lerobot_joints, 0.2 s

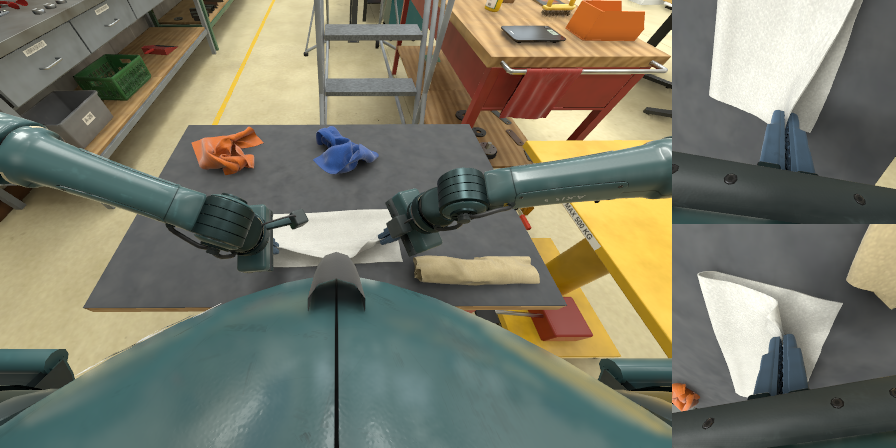R joints 92 47 -119 123 -117 44 152, 393 -107 841, 22 35 -91, -87 -35 -35, 2. L joints 98 38 -127 132 -132 63 21, 368 133 839, 36 -6 -93, -93 -8 -35, 2. Torso joints 380. Base. Head 0 54. Camera 102 0 1298, 58 0 -81, 0 -100 0
{"right_j1.pos": 92.5, "right_j2.pos": 46.9, "right_j3.pos": -119.3, "right_j4.pos": 123.2, "right_j5.pos": -117.1, "right_j6.pos": 43.7, "right_j7.pos": 151.6, "right_grip.pos": 2, "left_j1.pos": 98.0, "left_j2.pos": 38.2, "left_j3.pos": -127.2, "left_j4.pos": 131.9, "left_j5.pos": -131.7, "left_j6.pos": 63.1, "left_j7.pos": 21.0, "left_grip.pos": 2, "t1.pos": 380.4, "forward.pos": 0.0, "left.pos": 0.0, "turn_left.pos": 0.0, "pan.pos": 0.1, "tilt.pos": 54.4}

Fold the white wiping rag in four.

{"right_j1.pos": 88.9, "right_j2.pos": 47.4, "right_j3.pos": -118.2, "right_j4.pos": 123.7, "right_j5.pos": -121.8, "right_j6.pos": 44.5, "right_j7.pos": 152.3, "right_grip.pos": 0, "left_j1.pos": 94.0, "left_j2.pos": 38.4, "left_j3.pos": -126.7, "left_j4.pos": 132.2, "left_j5.pos": -136.7, "left_j6.pos": 65.0, "left_j7.pos": 22.9, "left_grip.pos": 0, "t1.pos": 381.7, "forward.pos": 0.0, "left.pos": -0.1, "turn_left.pos": 0.0, "pan.pos": 0.1, "tilt.pos": 54.4}
